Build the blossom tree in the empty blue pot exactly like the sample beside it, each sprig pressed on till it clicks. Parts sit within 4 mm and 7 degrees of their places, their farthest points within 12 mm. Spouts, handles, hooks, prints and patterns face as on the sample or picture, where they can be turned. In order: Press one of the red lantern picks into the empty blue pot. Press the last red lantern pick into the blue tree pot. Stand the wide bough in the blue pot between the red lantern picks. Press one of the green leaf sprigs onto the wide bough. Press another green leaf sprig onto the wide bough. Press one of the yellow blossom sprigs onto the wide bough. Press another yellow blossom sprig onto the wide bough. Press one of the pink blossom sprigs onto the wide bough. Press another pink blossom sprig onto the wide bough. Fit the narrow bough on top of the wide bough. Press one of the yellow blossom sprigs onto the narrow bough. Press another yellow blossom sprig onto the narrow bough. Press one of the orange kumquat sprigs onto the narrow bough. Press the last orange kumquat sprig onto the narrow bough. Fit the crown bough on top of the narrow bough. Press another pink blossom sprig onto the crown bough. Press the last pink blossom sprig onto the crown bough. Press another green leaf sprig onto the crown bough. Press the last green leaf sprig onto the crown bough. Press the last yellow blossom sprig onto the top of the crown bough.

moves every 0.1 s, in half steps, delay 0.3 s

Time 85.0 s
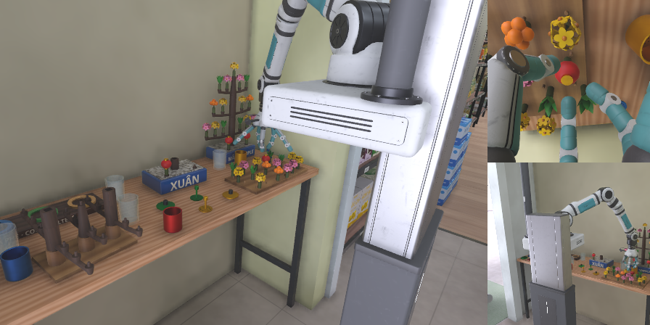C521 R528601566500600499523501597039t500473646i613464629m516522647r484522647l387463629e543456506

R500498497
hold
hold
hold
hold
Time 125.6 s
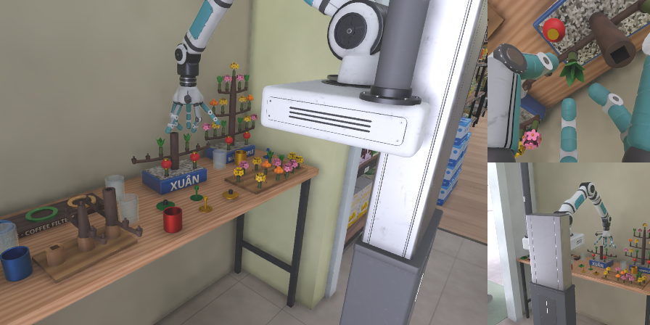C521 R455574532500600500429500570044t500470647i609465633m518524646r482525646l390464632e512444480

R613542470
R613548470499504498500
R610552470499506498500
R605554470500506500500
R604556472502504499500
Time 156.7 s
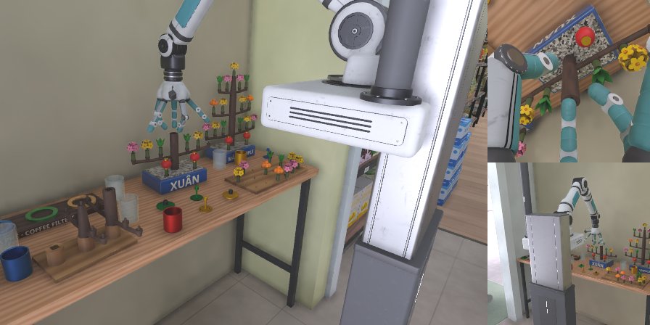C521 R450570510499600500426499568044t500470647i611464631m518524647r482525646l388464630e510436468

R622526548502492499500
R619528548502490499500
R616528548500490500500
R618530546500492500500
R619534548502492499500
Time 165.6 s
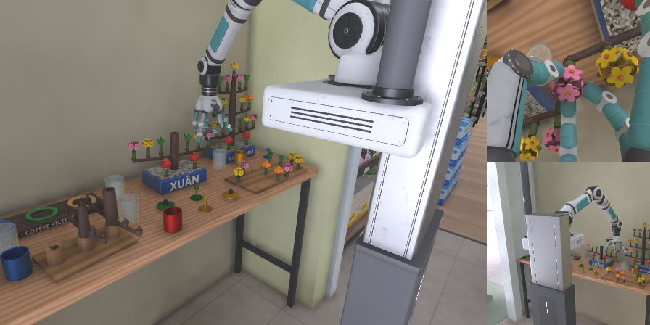C521 R471585552500600501416500554028t500478645i590471645m513517645r486518645l402468641e517454492

R502494496t500497499i502500499m503504500r498503499
R502490496t500493500i512496493m504506501r496506500l493498495
R502478499t500492501i516495491m505507502r495507501l494498496
R500462497t500495502i515495490m503504502r497504502l489497491
R496442485500504500500i512496491m501502501r499501501l492497493
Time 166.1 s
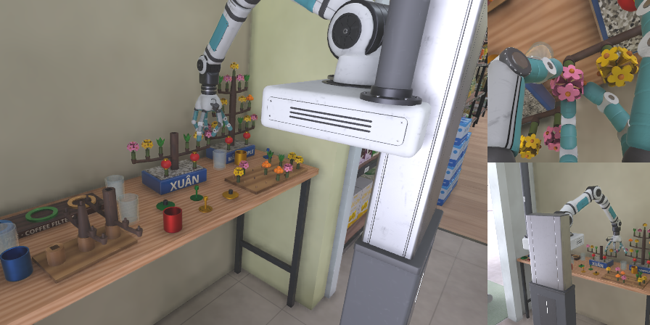C521 R470584551500600500416500554033t500476645i590471645m515519645r485520645l401468641e517453491

R489428466500510500500i505498495
R478436434500518500500i508497493l495498495
R466454405500526500500t500501500i506498494m499499500r501499500
R458472391500530500500t500503499i505498495m498498499r502498499l498500498
R456484388498532501500t500501500m499499500r501499500l498500499
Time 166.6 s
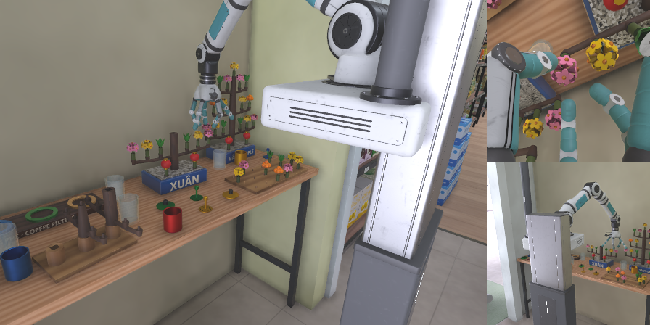C521 R469573548500600501418500557047t500469647i607466635m519525647r481525647l391464632e519444486

R459494386498532501500i502499498
R457500387500532500500
R457504387498532501500
R458508389498532501500i504499496
R460512387498532501500
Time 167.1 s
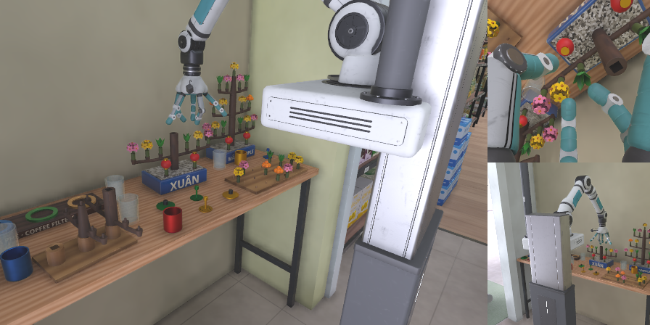C521 R458566519500600501436499577044t500470646i609464633m518524646r482524646l387464629e516433471

R460514387498532501500
R458516389498532501500i503499498
R460518390498532501500
R460518390498532501500i503499497
R460520390498532501500
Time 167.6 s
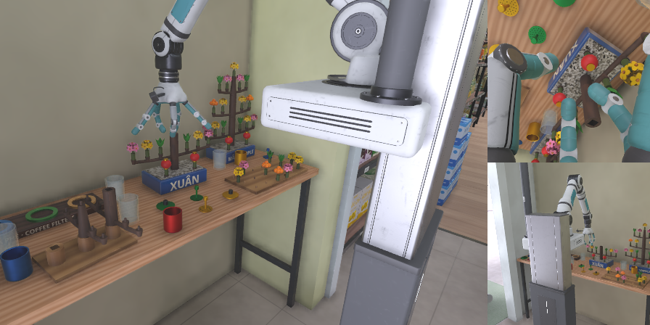C521 R446568488500600501462499593044t500470647i609464632m518524647r482524647l387464629e509431457

R460524390500532500500
R460524390500532500500
R461526392498532501500
R462528396498530501500
R467528410498526501500
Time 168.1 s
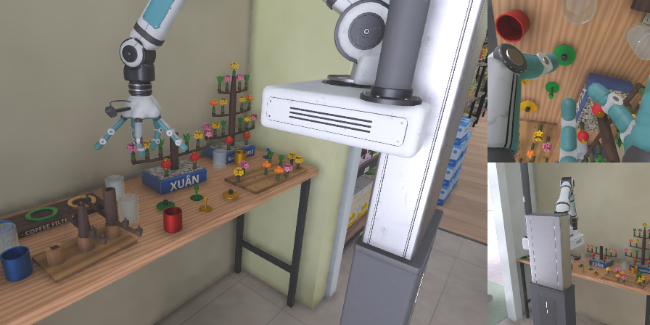C521 R435574458500600501492499600044t500470647i612463630m518524647r482524647l387464629e500435443

R473526425498522501500
R484522449498516501500
R491516472498508501500
R497508490
R500500497
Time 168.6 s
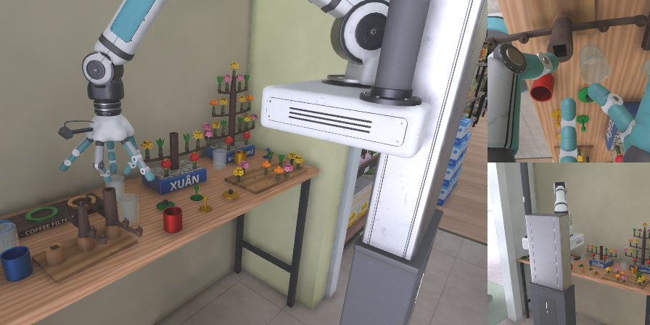C521 R425582432501600501518499598044t500470647i612463629m518524647r482524647l387464629e492443430

hold
hold
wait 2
R505498504
hold
hold
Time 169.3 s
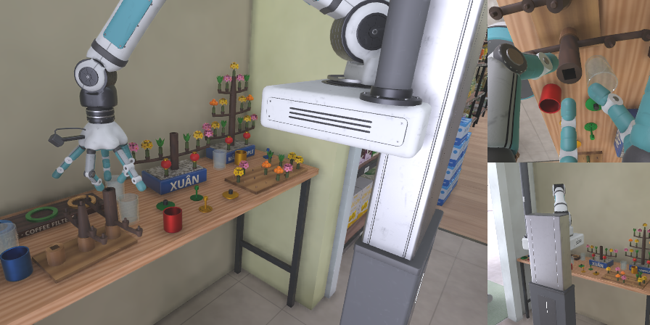C521 R423585428501600500521500598044t500470647i612463629m518524647r482524647l387464629e491446428

hold
R503506500500502500500
R502516499
R502526499
R502528499t500502500m499499500r501499500
R503524500t500503499m498498499r502498499l501500501
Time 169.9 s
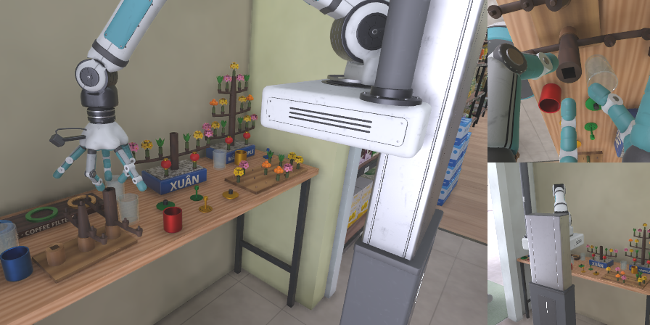C521 R423585428501600500522500598044t500470647i612463629m518524647r482524647l387464629e491446429

R503516500t500508496i497501503m495494497r505494497l503500502
R503506500t500502500i501500500m499498500r502498500l500499500
R503500500t500504501m498497501r502497501l499500499
Rt500505503m497496502r503495502
Rt500509501m494492501r505492501
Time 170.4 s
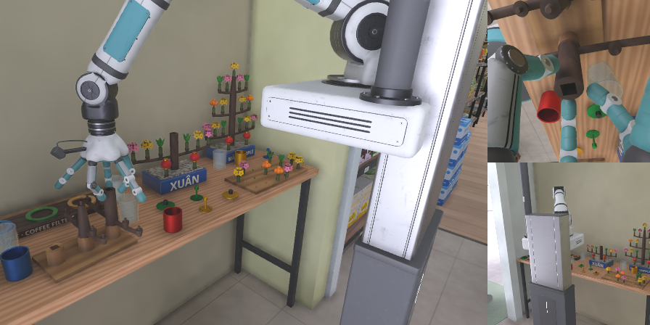C521 R423592428501600500522500598038t500473645i612463630m516522646r484522646l388464630e488451429

Rt500510495i499500500m494492496r506491496l502501502
Rt500521486i497501503m488483488r512483488l506502505
Rt500528479i494502505m485479482r516479482
R503496500t500527482i494502505m486480485r515481485l506502505
R503486500t500528480i494502505m484478483r516479483l506502505
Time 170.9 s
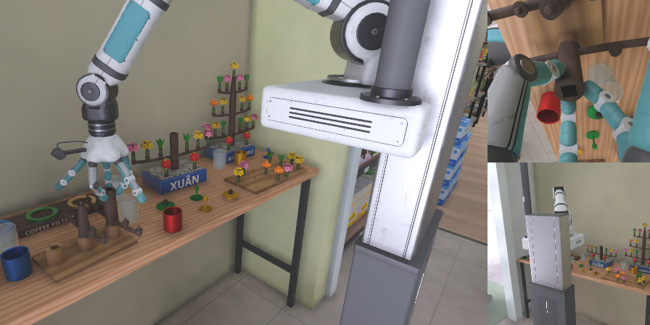C521 R423592428501600500522500598027t500479648i612464630m513518648r487517648l387464629e488451429

R503474500t500529479i494502505m484478482l506502505
R503464500m484477482r516479482l506502504
R503458500l506502504
R504450505500498500500l507502504
R505444514500494500500l507502504
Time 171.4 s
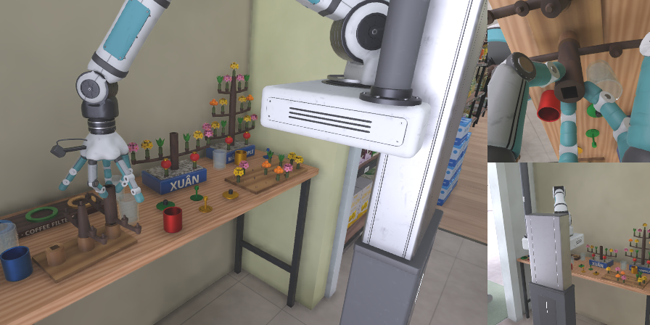C521 R423590428501600500522500598023t500481645i603467638m512517646r488516646l396467637e489449429

R509442536500486500500l507502504
R515444559500476500500l506502503
R518446577500468500500
R521450584500464500500
R522454589500462500500
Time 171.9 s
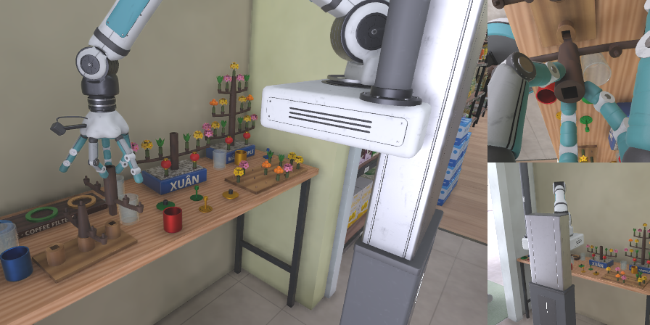C521 R424577432500600500517500599023t500481645i600468640m512517646r488516646l406470643e494440430

R522456589500460500500l502500501
R523458590500460500500
R522458592502460499500
R522460592502460499500
R522462592500460500500
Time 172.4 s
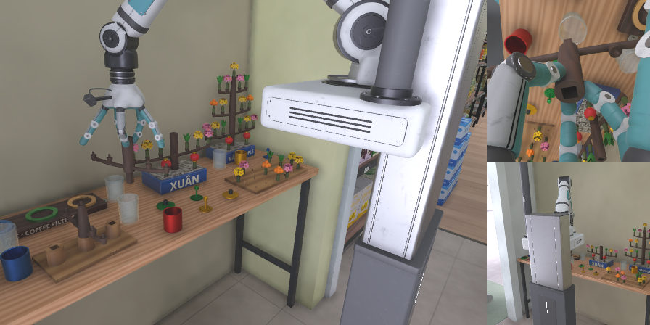C521 R428565454500600500483500599023t500481645i600468640m512517646r488516646l410471645e502432441

R523464593500460500500
R523464593501460502500
R523466593503460500500
R523466593502460499500
R523468593500460500500
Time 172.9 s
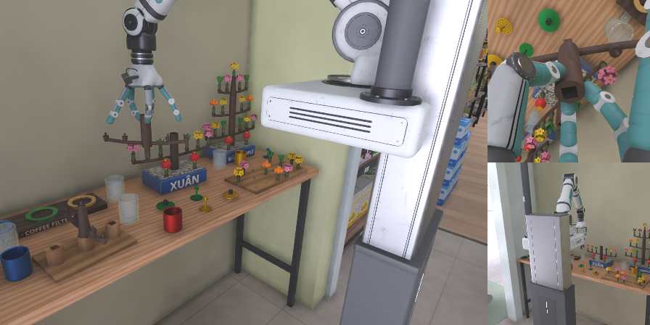C521 R434555479500600499448501585023t500481645i600468640m512517646r488516646l411471645e509429451

R522470592500460500500
R522474589500462500500
R521478584502464499500
R519482571503468500500
R515488556501474502500
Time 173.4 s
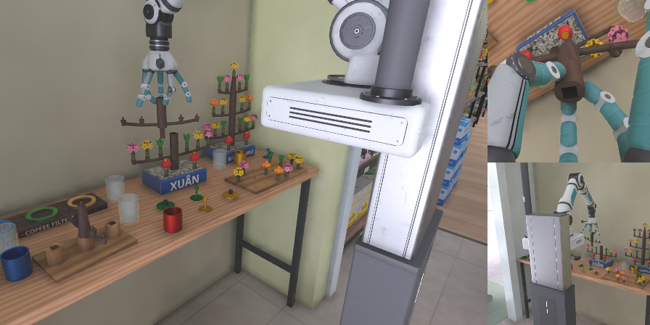C521 R439546505500600500420500560023t500481645i600468640m512517646r488516646l411471645e513429460

R511496537500484500500
R508502524500490500500t500528480m485476481
R504502509
R504500502
hold
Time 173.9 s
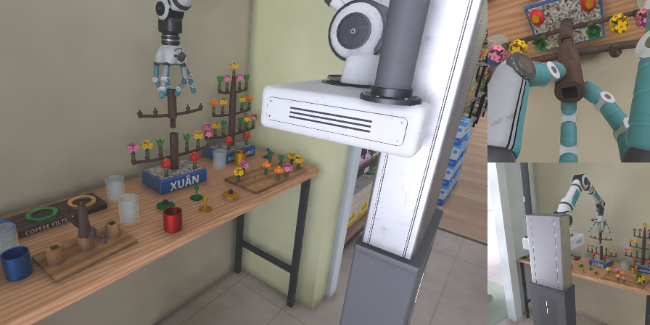C521 R442543521500600500407500538023t500481645i600468640m512517646r488516646l411471645e515432468

hold
R503500500
R503506500
R503508500
R503508500
R503508500
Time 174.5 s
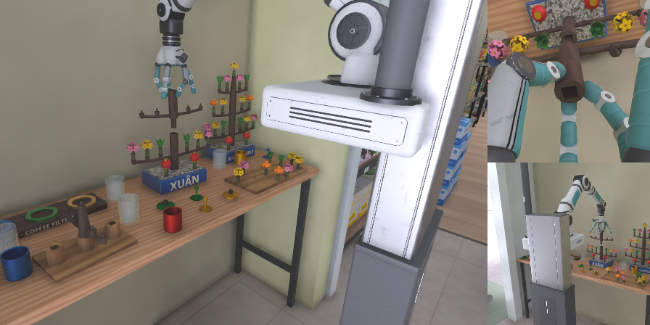C521 R443544523500600500406500535023t500481645i600468640m512516646r489516646l411471645e514432468

R504508499
R504508499
R503508500
R503508500
R503508500
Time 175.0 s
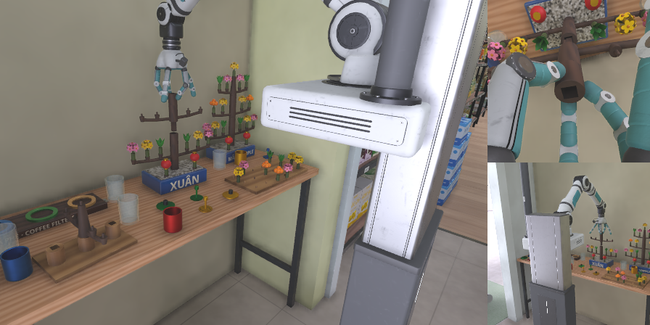C521 R443547523500600500406500535023t500481645i600468640m512516646r489516646l411471645e514434469

R503510500
R503510500
R503508500
R503508500
R503508500
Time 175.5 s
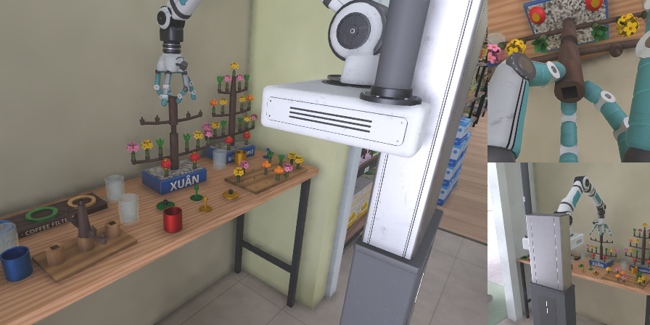C521 R443550524500600500406500535023t500481645i600468640m512516646r489516646l411471645e513435470

R503508500m484476481r515479483
R503508500
R504510499
R504510499
R503508500
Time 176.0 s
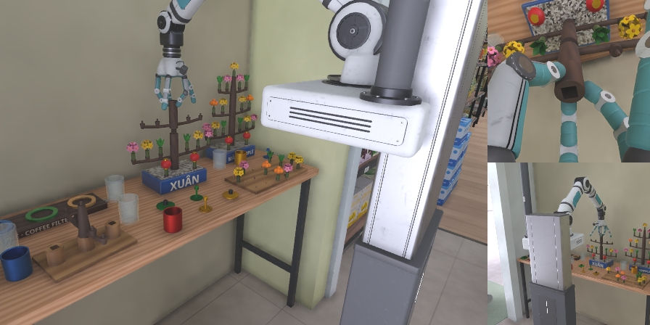C521 R443553524500600500406500535023t500481645i600468640m512516646r489516646l411471645e512436470

R502508499
R502508499
R503508500
R503508500
R503508500
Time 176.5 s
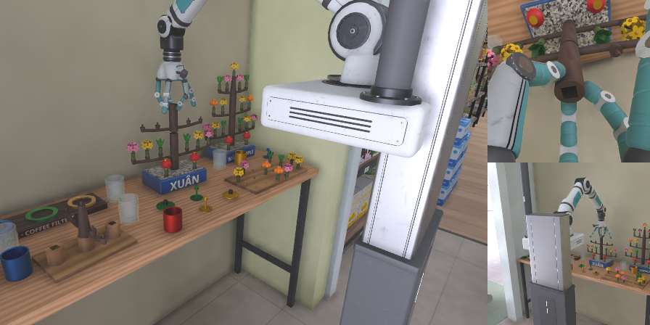C521 R443556523500600500406500535023t500481645i600468640m512516646r489516646l411471645e511437471

R503510500
R503514500
R504518499
R504522499
R504526499t500529480m483478483r516478483
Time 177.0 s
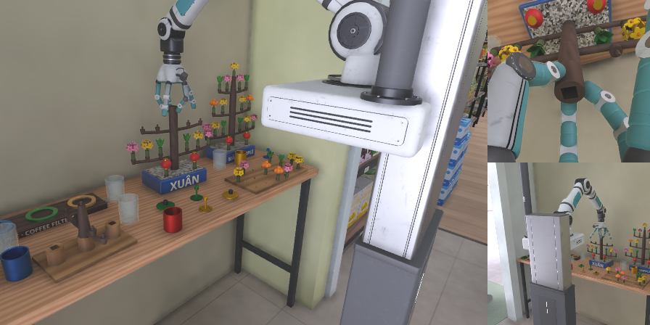C521 R443557524500600500406500535023t500481645i600468640m512516646r489516645l411471645e510438472

R503498500500500500500
R504498499
hold
hold
hold
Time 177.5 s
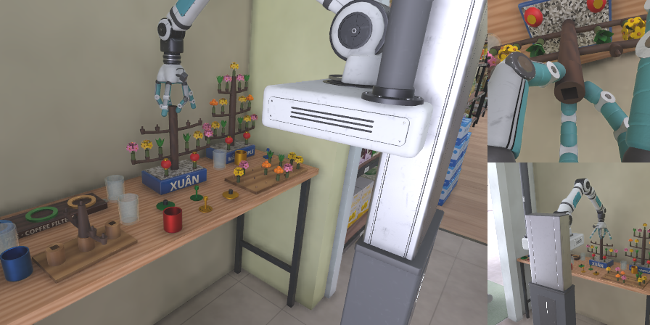C521 R443557524499600500406499535023t500481645i600468640m512517646r489516645l411471645e510439472

hold
R506500498499500498500t500521487m488483488r512484488
R506498498t500506497m496495497r504495497
Rt500499500m500501500r500501500
hold
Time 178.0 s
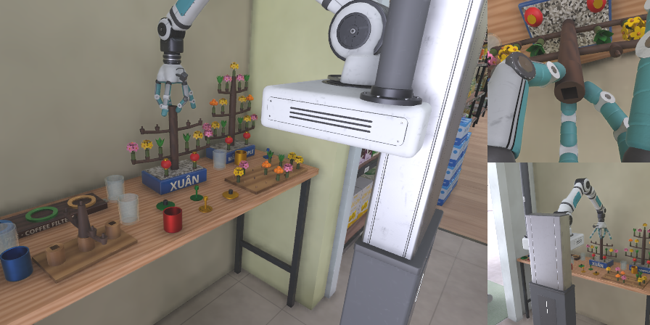C521 R442557524499600500406499535023t500481645i600468640m512517646r488516646l411471645e511438472

R503496500m500501500r500501500
Rt500500499r500501500
R503494500t500498500m502502500r498502500
R502492499t500493500i505498496m504506500r495506500l491497495
R502480499t500492501i507498495m504506500r495506500l487496492
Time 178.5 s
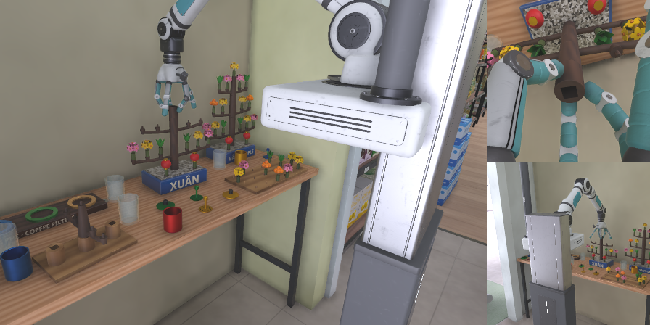C521 R443557524500600500406500535028t500478646i600468640m513519646r487518646l411471645e511438471

R504464499i510497492m503504500l487496492
R513446500500502500500t500498501i507498494l487496491
R523440500500506500500l490497493
R547462502500512500500i504498496l492498494
R571498501500518500500l494498495
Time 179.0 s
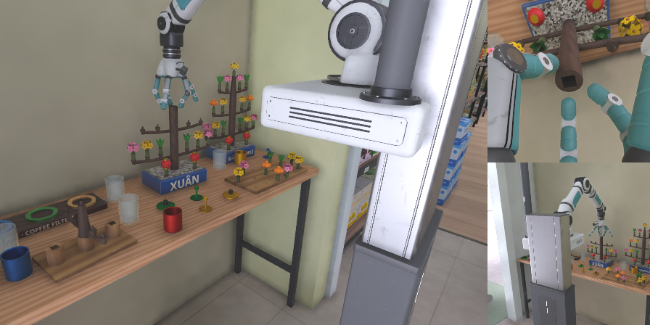C521 R443552523500600500406500535043t500470646i607465634m517524646r483524646l399467638e512436470

R588534501500522500500l495499496
R596558500500524500500l497499497
R596574500499522498500
R590580502499522498500
R587586502500522500500
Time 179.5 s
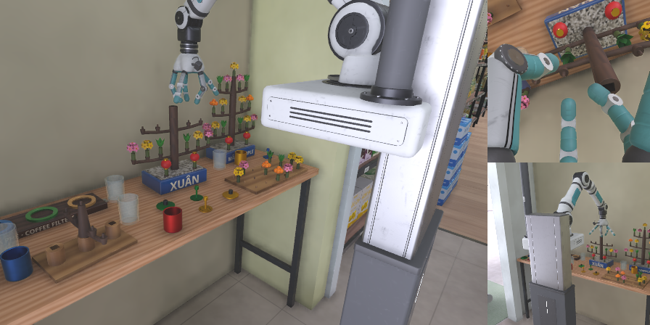C521 R460550524500600500413500549044t500470647i612463630m517524646r482524646l388464630e521428468

R584586502500522500500
R582588499500520500500
R579590498500518500500
R574594499500518500500
R568592501502518499500
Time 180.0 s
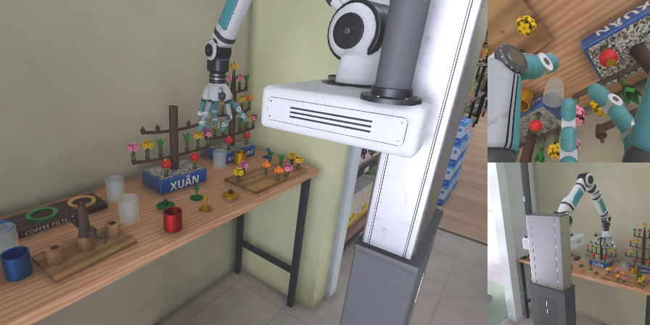C521 R483573524500600499425501566044t500471647i612463630m517524646r482524646l388464629e524430476

R556582501502514499500
R543570500500510500500
R527552500500506500500
R514532499
R504514499
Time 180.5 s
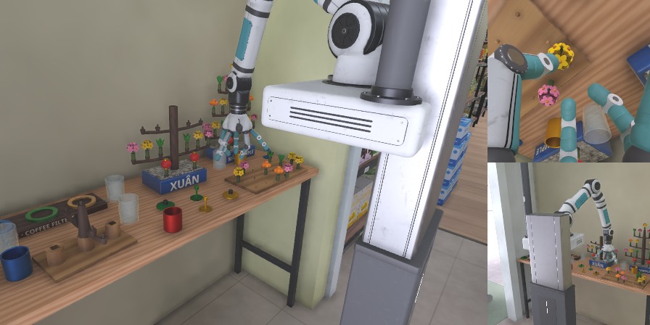C521 R500597525500600499435501576044t500471647i612463630m517524646r482524646l388464629e525441488

hold
hold
hold
hold
hold
R500498497
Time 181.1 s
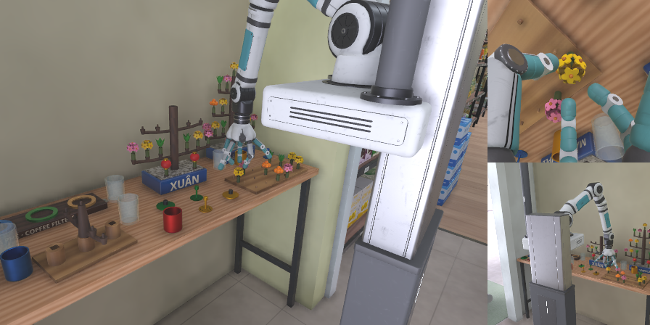C521 R503604525500600499437501577044t500471647i612463630m517524646r482524646l388464629e524447492

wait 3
R498506501
R498514504501502502500
R500524503
R501530502t500502500m500499500r501500500
R500526500t500502499
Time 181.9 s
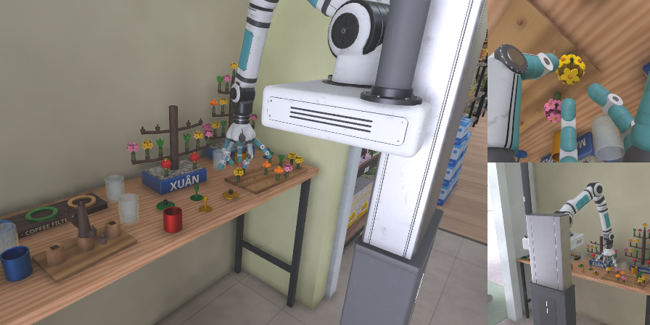C521 R502604525500600499437501577044t500471647i612463630m517524646r482524646l388464629e524447492

R502518499t500507497i498501502m497495498r504495498l501500501
R502508499t500503500i501500499m499498500r501498500l499500500
Rt500505501i501500499m497496501r502496501
R502500499t500501501m496495501r503495501
Rt500504501m497497501l501500501
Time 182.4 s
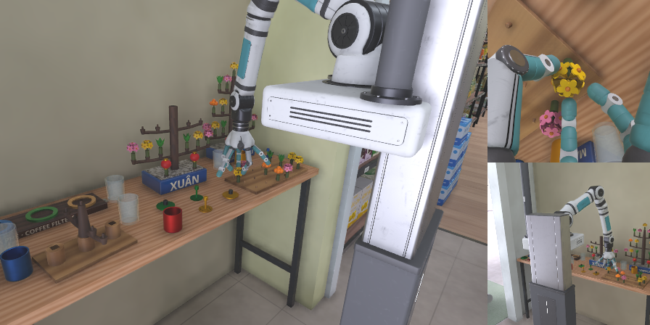C521 R502611525500600500437500578040t500473646i612463630m517523646r483523646l388464629e522453495

Rt500501500m499499500r501499500
R502496499t500514493i497501503m493491494r507492494l502500502
R502484499t500525484i494502505m487482487r513483487l505501504
R499466498t500529479i494502505m484478483r516478483l507502506
R481440492t500529480i494502505m484478483r516479484l506502505
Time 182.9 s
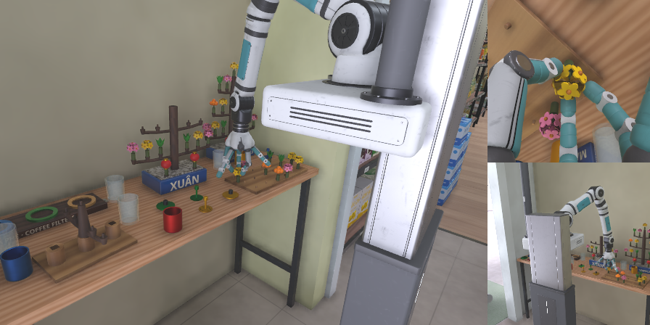C521 R502612525500600500437500578032t500477647i613463629m514519647r485519647l387463629e522453495

R462418486i494502505m485478484r516479484l506502505
R444406479500498500500i494502505l506502505
R434404475t500524483i494502504r516479484l506502505
R428406474500498500500i494502504l506502504
R426408475500498500500i494502504m487479485l503501502
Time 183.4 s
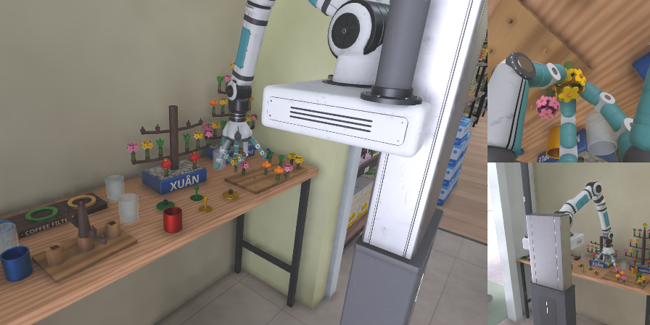C521 R499602524500600500437500578023t500483644i606465635m511517645r487517645l394465635e523444489

R424408475500496500500i493502504
R420410477l502501501
R418414477
R416418478498498501500i496501502l503501502
R412422479i496501502l503501502
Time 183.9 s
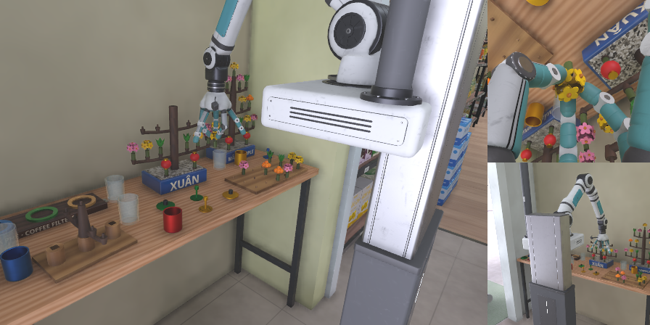C521 R478574517500600501435499576022t500483643i596469642m511516644r487516645l401468640e522430473

R407428483498498501500
R399442486500496500500
R400462490
R414492500
R434520509498498501500
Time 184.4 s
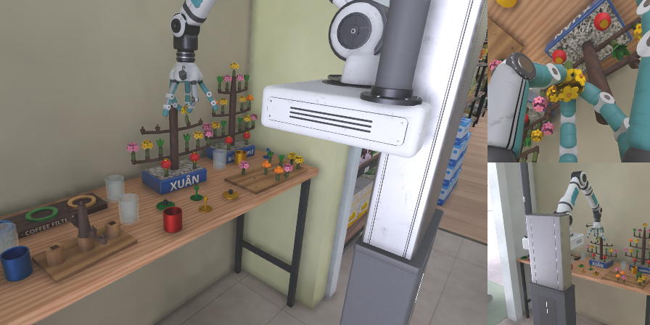C521 R454553511500600500434500575022t500483643i590470645m511516644r487516645l405469643e518427464

R461528512
R482524509i499501500m488478485r517480484
R495512504
R501502502
hold
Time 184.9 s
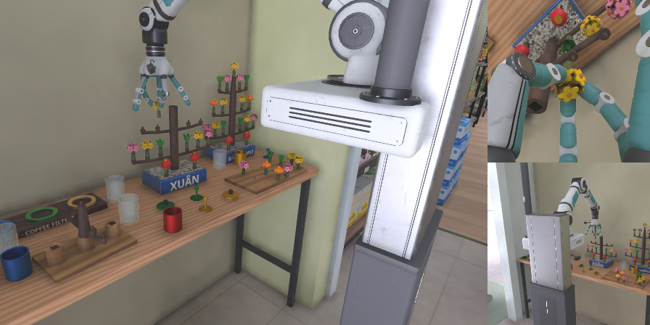C521 R433551511501600500433501574022t500483643i590470645m511516644r487516645l406469643e507437465

hold
hold
hold
R506498501
hold
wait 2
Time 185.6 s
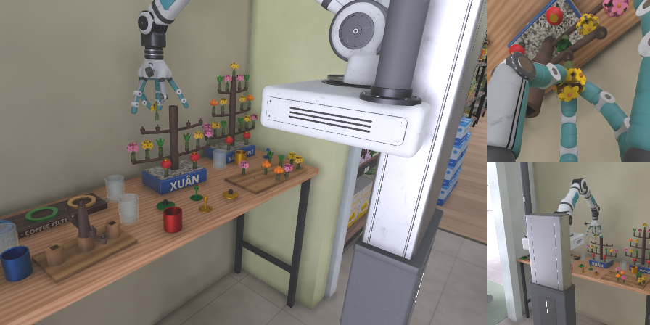C521 R431554512500600500433500574022t500483644i589471645m512516645r488517644l406469643e506439466

R503500500
R504504502
R504508502
R503510500
R501508502
R501508502
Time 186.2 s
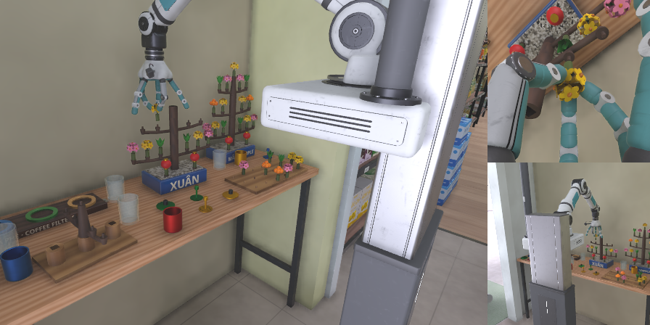C521 R432555512500600500433500574022t500483644i589471645m512516645r488517644l406469643e506439466

R503508500t499524484m486479484
R503508500
R503508500
R503508500
R504510499
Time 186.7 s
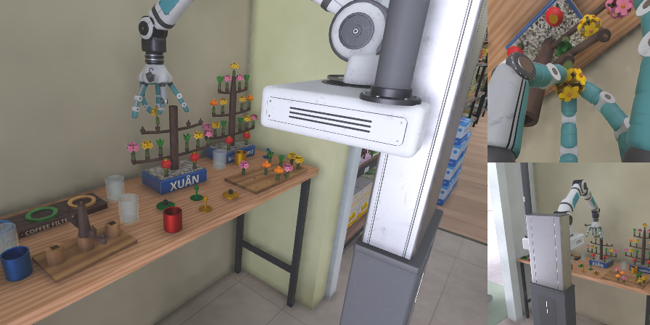C521 R432558512500600500433500574022t500483644i589471645m512516645r488517644l406469643e505440467

R503512498
R503514498
R500508497
R502512499
R502516499
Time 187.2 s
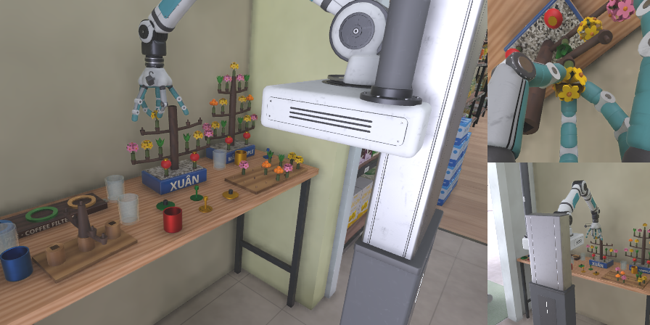C521 R431560512500600500433500574023t500482644i589471645m512516645r488517645l406469643e504441467

R504518499r515479484
R504520499
R506522501t500528480m483480484
hold
hold
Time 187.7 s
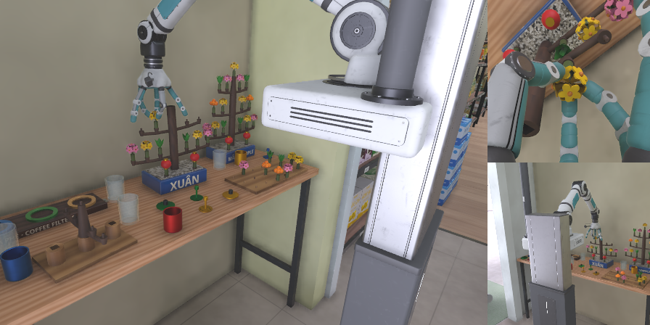C521 R430561511500600500433500574025t500481645i589471645m514516645r488518645l406469643e504442467

R508514501t500522486m486483488r511483489
R510510503t500508496m495494497r504494497
R510506503t500499500m500499500r500499500
R510502503r500499500
R510500503m500500499r500500499
R508498501t500501500r499500500
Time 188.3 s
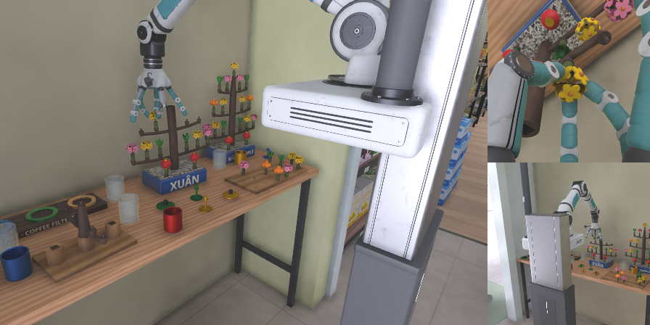C521 R430561511500600500433500574028t500480645i589471645m515518645r488519645l406469643e504442467

R506496501t500499500m500502500r498502500
R506492501t500495500i508497496m502505500r496505501l494498496
R504480502t500492500i516495491m502506501r495506501l490497493
R506462501t500493501i516495491r496504501l487496490
R516446505500496500500t500497501i515495490l488496490
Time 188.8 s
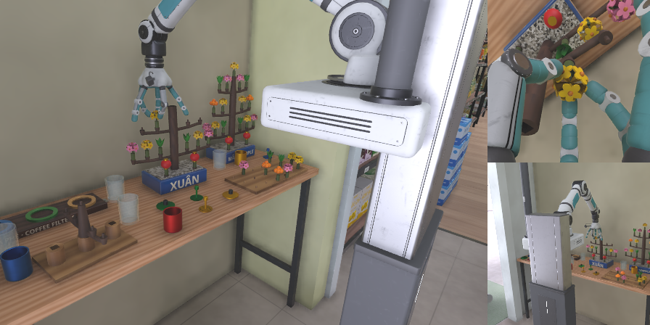C521 R431560512500600500433500574032t500477646i589471645m517519645r487520645l406469643e504442467

R535438513500490500500i510497492l491497492
R568452527500480500500l494498495
R595472539500470500500i504499496m499500500r500499500l496499497
R608494546500466500500t500502499m499499499l499500499
R611508547500466500500t500506498i501499499m497496499r503496499l504501503
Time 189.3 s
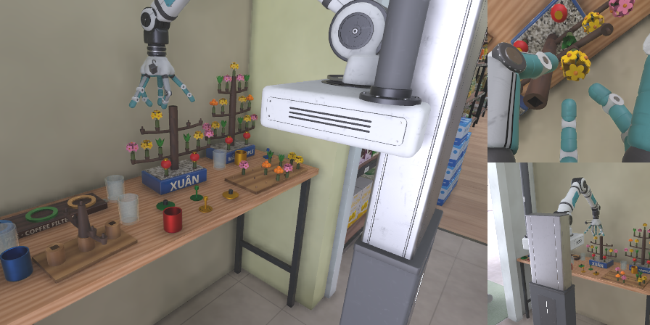C521 R435550513500600500430500571045t500469646i609465633m518525646r482525646l391465632e509435465

R612520546500464500500t500500501i503499497m500500501r500501500l500500499
R612524546500464500500t500502499i503499497m499498499r501498499l499500500
R609528545500466497500t500497501i504499496m501501501r499501501l498499498
R609530545502466499500l499500499
R608534544502464499500
